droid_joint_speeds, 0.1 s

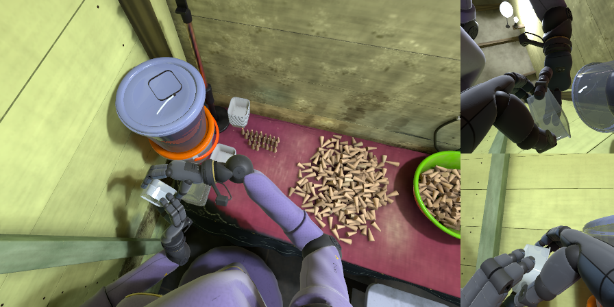R joints 11 27 -10 115 99 -51 -23, 427 -114 283, -3 87 -49, 68 38 63, 72, tips 17 -4 106, 26 83 107, 7 83 107. L joints 41 -3 -96 66 -118 -90 77, 410 -99 265, 86 9 51, 39 53 -75, 62, tips 17 -3 105, 26 -81 106, 7 -81 106. Torso joints 354. Camera 222 -247 856, 34 -10 -94, -47 -88 -7

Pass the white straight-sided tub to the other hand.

[0.00, 0.00, 0.00, 0.00, 0.00, 0.00, 0.00, 0.22, -0.003, 0.051, 0.008, 0.000, -0.012, 0.000, 0.000, -0.022, 0.000, 0.00, 0.00, 0.00, 0.00, 0.00, 0.00, 0.00, 0.43, 0.000, 0.000, 0.000, 0.000, 0.000, 0.000, 0.000, 0.000, 0.000, 0.000]
